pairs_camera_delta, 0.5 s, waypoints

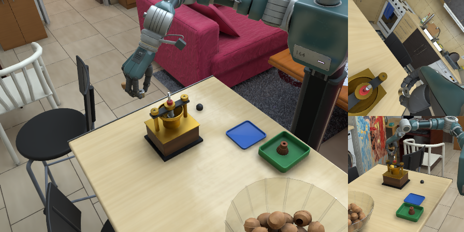R -103 -78 979, -1 69 72, -65 55 -53, 16, tips 15 32 124, 24 63 125, 5 64 125, -10 43 56, -22 41 51. Camera 796, -7 -74 -67

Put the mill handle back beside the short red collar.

position x=+74 y=-31 z=-60 rotation rx=+3.3 ry=+10.2 rz=+11.6 grip=-15 thumb thumb_x=+2 thumb_y=+17 thumb_z=-6 index index_x=-1 index_y=-8 index_z=-3 middle middle_x=+0 middle_y=-9 middle_z=-4 ring ring_x=+0 ring_y=+0 ring_z=+0 little little_x=+1 little_y=-1 little_z=+1
